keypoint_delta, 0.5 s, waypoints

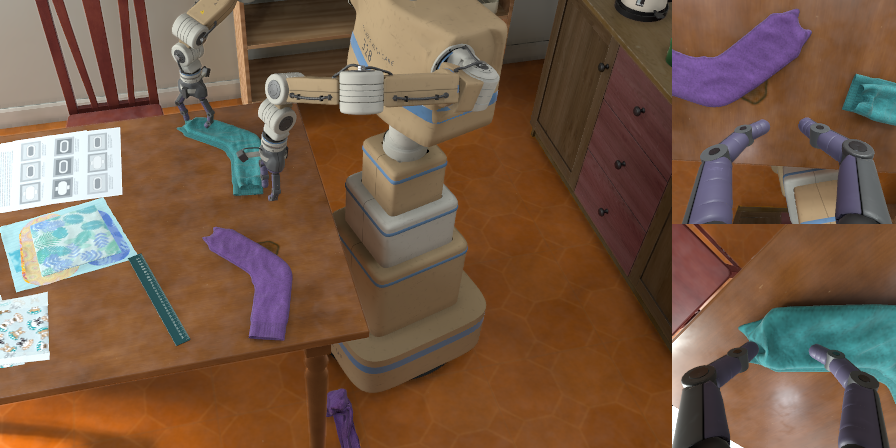R -398 1463 1843, -1 100 -2, 89 0 -47, 54, tips 0 -36 146, 0 35 147. L -155 1344 1421, -14 99 1, -37 -6 93, 30, tips 0 24 146, 0 -23 146. Base. Camera 2265, 1 72 70, 100 -1 0

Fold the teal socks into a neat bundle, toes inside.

R502518500498499500498500500t500499500i500500500 L501500500501500496497499504t500500500i500499500 B500500500
